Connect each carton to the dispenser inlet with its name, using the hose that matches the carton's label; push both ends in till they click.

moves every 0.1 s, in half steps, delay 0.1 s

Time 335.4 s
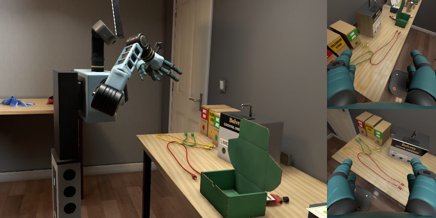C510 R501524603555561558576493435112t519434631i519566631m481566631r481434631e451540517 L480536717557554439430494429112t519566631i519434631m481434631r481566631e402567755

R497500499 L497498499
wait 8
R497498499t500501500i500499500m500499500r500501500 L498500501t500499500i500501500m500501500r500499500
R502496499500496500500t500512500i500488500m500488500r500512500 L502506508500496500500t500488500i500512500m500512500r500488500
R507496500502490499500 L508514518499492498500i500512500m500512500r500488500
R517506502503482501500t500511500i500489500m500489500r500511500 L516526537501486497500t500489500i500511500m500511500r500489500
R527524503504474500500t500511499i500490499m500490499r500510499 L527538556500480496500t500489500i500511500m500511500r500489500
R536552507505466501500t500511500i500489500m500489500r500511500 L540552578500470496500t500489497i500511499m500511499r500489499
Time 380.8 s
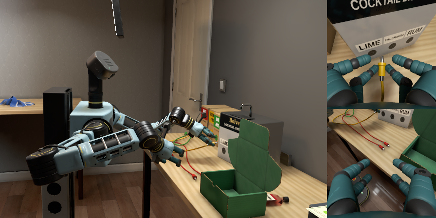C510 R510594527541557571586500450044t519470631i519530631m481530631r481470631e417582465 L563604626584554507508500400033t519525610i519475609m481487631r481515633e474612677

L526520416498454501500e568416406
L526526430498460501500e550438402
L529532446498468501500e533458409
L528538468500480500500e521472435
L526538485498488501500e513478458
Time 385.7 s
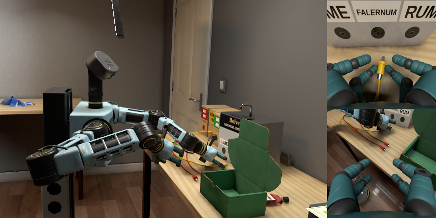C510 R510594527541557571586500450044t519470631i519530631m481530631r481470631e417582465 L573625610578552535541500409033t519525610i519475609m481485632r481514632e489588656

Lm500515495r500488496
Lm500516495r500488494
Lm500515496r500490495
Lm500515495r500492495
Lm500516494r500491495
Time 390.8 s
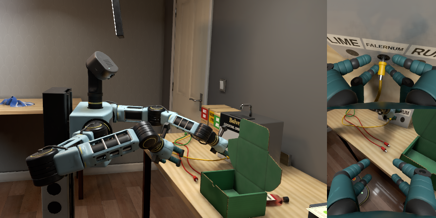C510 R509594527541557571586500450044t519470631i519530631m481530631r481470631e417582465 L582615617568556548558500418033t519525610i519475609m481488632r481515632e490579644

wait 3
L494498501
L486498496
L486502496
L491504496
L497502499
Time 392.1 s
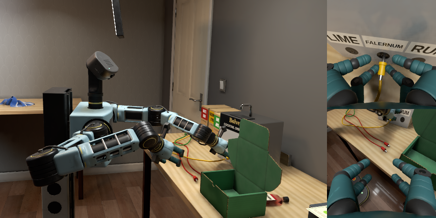C510 R509594527541557571586500450044t519470631i519530631m481530631r481470631e417582465 L581616616568555548558500418033t519525610i519475609m481488632r481515632e490579644

hold
hold
hold
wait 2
L498500504
L491500501
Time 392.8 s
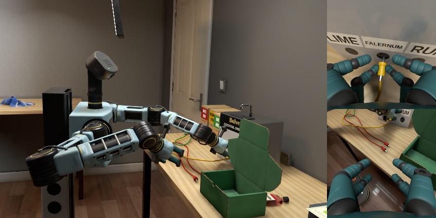C510 R509594527541557571586500450044t519470631i519530631m481530631r481470631e417582465 L582616616568556548558500418033t519525610i519475609m481488632r481515631e490579644

L489496501
L490490503
L494488506
L500492504
L506496506
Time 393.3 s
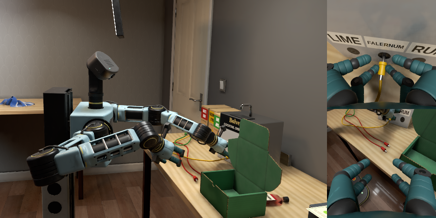C510 R510594527541557571586500450044t519470631i519530631m481530631r481470631e417582465 L581615616568555548558500418033t519525610i519475609m481488632r481515632e490578645

L508498507
hold
hold
hold
hold
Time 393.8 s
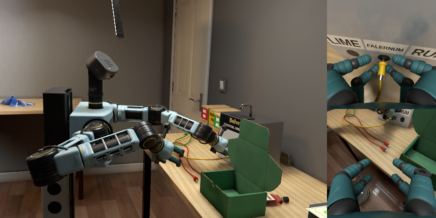C510 R510594527541557571586500450044t519470631i519530631m481530631r481470631e417582465 L582615617568555548558500418033t519525610i519475609m481488632r481515632e490578645

L504500502513508502500
L508500502527518503500
L510500501536526502500
L511500503535528501500
L518500511516520496500e501490513
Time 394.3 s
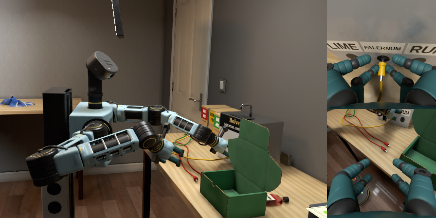C510 R509594527541557571586500450044t519470631i519530631m481530631r481470631e417582465 L583615616571551549551510415033t519525610i519475609m481488632r481515631e490578644

L522500518495510491500e499486522
L519500521478504485500m500501500r500495500e499492535
L514504520471500482500m500501499r500492500
L514504520468500481500m500502499r500490500
L512506521467500482500m500505498r500489499
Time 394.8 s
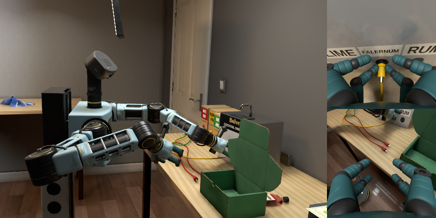C510 R509594527541557571586500450044t519470631i519530631m481530631r481470631e417582465 L584614617578547541544506410033t519525610i519475609m481487632r481514632e490576650

L507506517467500482500m500510497r500485496
L506506519467498482500m500515496r500484494
L507506521468498481500r500483493
L509504520469498483500m500515496r500484493
L508504518479498487500r500485493
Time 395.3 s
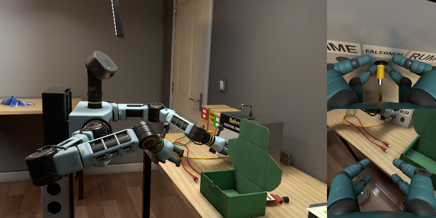C510 R509594527541557571586500450044t519470631i519530631m481530631r481470631e417582465 L585615618583547530543480412033t519525610i519475609m481484633r481513633e489578659

hold
hold
L511504512r500483492
Lr500481492
hold
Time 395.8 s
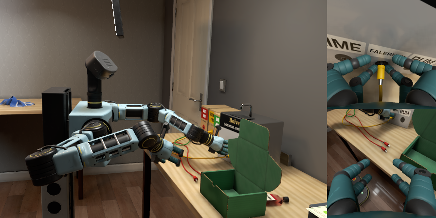C510 R509594527541557571586500450044t519470631i519530631m481530631r481470631e417582465 L584615619585545525542470414033t519525610i519475609m481485632r481514632e488579663

L507502508
L497500502
L491498501
L491498501
L491498501
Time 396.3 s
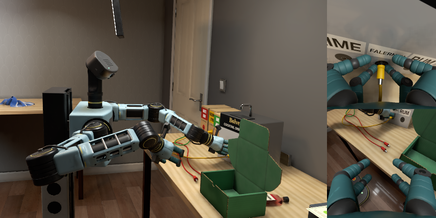C510 R510594527541557571586500450044t519470631i519530631m481530631r481470631e417582465 L584615619585545526542469415033t519525610i519475609m481484633r481514632e488579663

hold
hold
hold
Lm500494500r500507500
Lm500490500r500512500
Lm500489499r500510499
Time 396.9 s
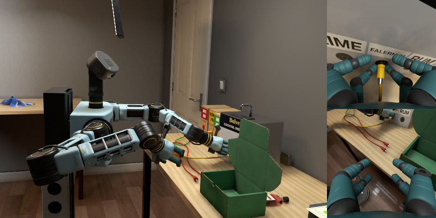C510 R510594527541557571586500450044t519470631i519530631m481530631r481470631e417582465 L584615619586544526542469415033t519525610i519475609m481484633r481515632e488579663

Lm500494499r500508499
Lm500501499r500500499
Lr500497500
Lm500504499
Lr500498500
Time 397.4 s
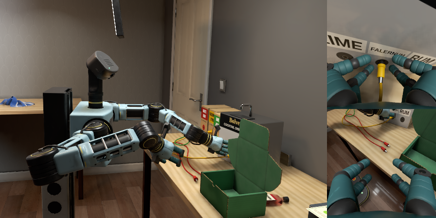C510 R510594527541557571586500450044t519470631i519530631m481530631r481470631e417582465 L583615619586545526542469415033t519525610i519475609m481476632r481524631e488579663

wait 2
L498498501504500502500
L497498499509500504500
L498498497519500510500
L497498495526500513500
L496498493532500516500
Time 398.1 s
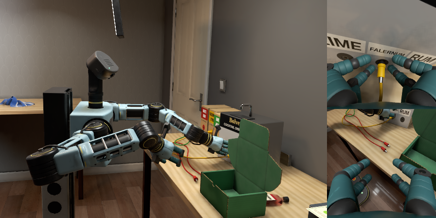C510 R510594527541557571586500450044t519470631i519530631m481530631r481470631e417582465 L583615619585545528543474413033t519525610i519475609m481479631r481522632e489578662

L496498493532500516500
L496498493529500514500
L497498495520500511500
hold
hold
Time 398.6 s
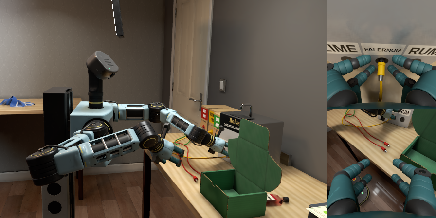C510 R510594527541557571586500450044t519470631i519530631m481530631r481470631e417582465 L583615617580547538544497410033t519525610i519475609m481479631r481522632e490576654

hold
L498498504502498499500
hold
hold
L497500502500500500500
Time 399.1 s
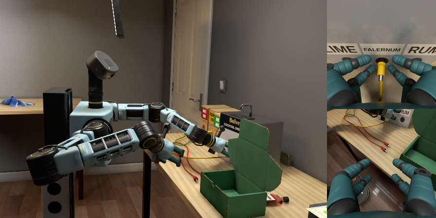C510 R510594527541557571586500450044t519470631i519530631m481530631r481470631e417582465 L583615617579547539545500410033t519525610i519475609m481479631r481522632e490576653

Lm500510500r500489500
hold
hold
Lm500505499r500495499
Lm500508498r500492498
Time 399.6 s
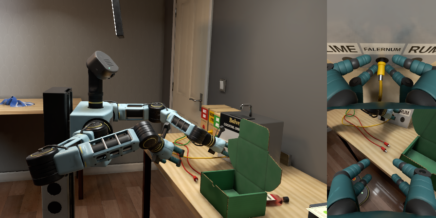C510 R510594527541557571586500450044t519470631i519530631m481530631r481470631e417582465 L583615617579547539544500410033t519525610i519475609m481485632r481514632e490576653

Lm500511497r500490496
Lm500514496r500487495
Lm500516494r500485493
Lm500518493r500484493
Lm500518492r500482492
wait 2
L503498501509500504500
L504498500519500510500
L508498498529500514500
L512498500529500514500
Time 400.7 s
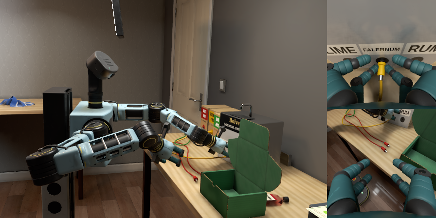C510 R509594527541557571586500450044t519470631i519530631m481530631r481470631e417582465 L583615617577547542544507411033t519525610i519475609m481487632r481513632e490576651

L516500507512500505500
L521500516493500495500m500504498r500496499
L518500520477500488500m500506497r500495498
L515500522469500483500m500509496r500493498
L511502519468500481500m500513495r500490498
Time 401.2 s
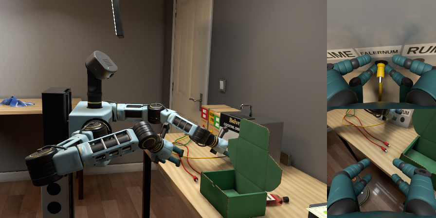C510 R509594527541557571586500450044t519470631i519530631m481530631r481470631e417582465 L585615617577547543544509411033t519525610i519475609m481485632r481514632e490577647

L508502518468500481500m500517494r500487497
L508502518468500481500r500485496
L511502519466498480500m500516495r500484495
L511504519466498480500r500483494
L512504521468498481500m500515495r500482492
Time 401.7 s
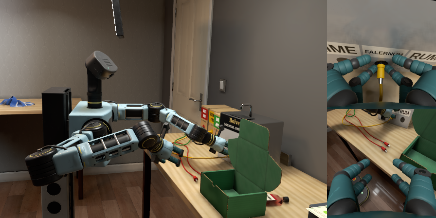C510 R509594527541557571586500450044t519470631i519530631m481530631r481470631e417582465 L585615618582547531543483411033t519525610i519475609m481484632r481513632e489577657

L513504518478498485500m500516495r500481492
hold
hold
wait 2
L504500507
L493498500
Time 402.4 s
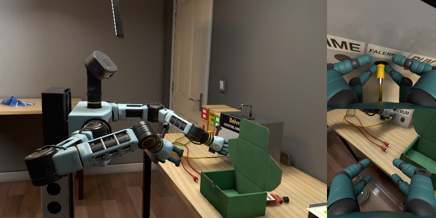C510 R509594527541557571586500450044t519470631i519530631m481530631r481470631e417582465 L585615619585546525542470414033t519525610i519475609m481484632r481513632e488579662

L490498499
hold
Lm500506498r500496498
Lr500493497
Lr500490495
